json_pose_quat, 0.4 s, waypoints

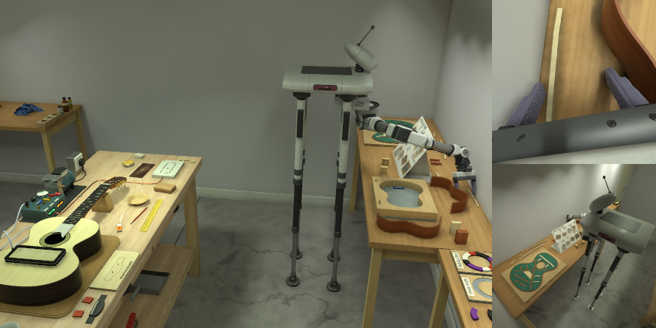R 776 -359 21, 16 -46 -87, -94 -34 0, 86. Base. Camera -18 -2748 1256, -16 89 -43, 99 17 -1
{"arm": {"position": [0.776, -0.359, 0.021], "rotation": [0.145, 0.791, -0.558, 0.205], "gripper": 0.086}, "base": [0.000, 0.000, 0.000]}

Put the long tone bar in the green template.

{"arm": {"gripper": 0.020}}
